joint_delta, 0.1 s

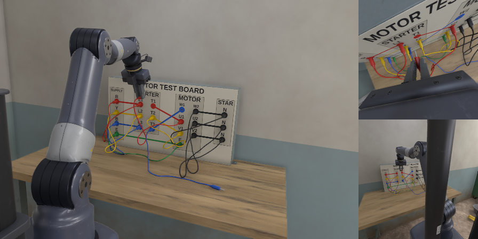R joints -11 34 51 -7 73 19, 656 89 283, 40 -5 -91, -12 -99 0, 12. Torso joints 392. Base. Camera -459 -458 503, 92 30 -25, 32 -94 5

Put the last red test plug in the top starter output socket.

R499525459520511447488 B500500500
